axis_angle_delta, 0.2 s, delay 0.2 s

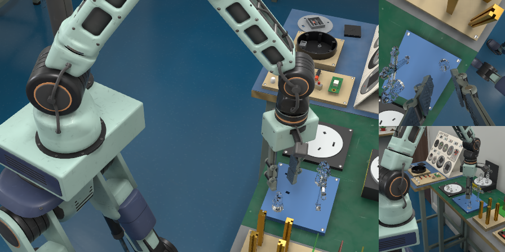R 434 209 106, 0 0 -100, -57 -82 0, 36. Base. Camera 731 -580 1034, -41 60 -69, 83 55 -2

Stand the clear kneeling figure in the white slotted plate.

position: 0.2 -1.1 -0.9; rotation: -0.06 0.04 1.00 6.3
